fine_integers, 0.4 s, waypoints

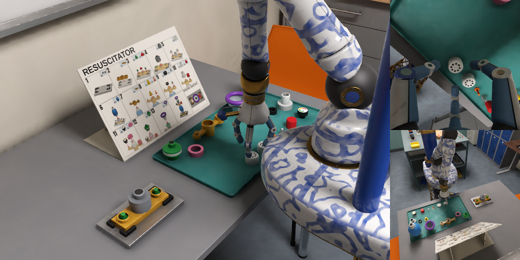R 327 -29 65, 1 0 -100, 38 -92 1, 66, tips 0 -41 146, 35 20 146, -36 21 146. Base. Camera -248 896 833, 54 -64 -55, -78 -63 -3
32712,-2909,6507,30763,6151,141,6578,0,-4110,14613,3515,2005,14628,-3550,2073,14636,0,0,0

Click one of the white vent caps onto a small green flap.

32586,-3234,5001,30752,6173,160,6556,0,-4166,14614,3519,2016,14622,-3510,2121,14659,5,12,-6
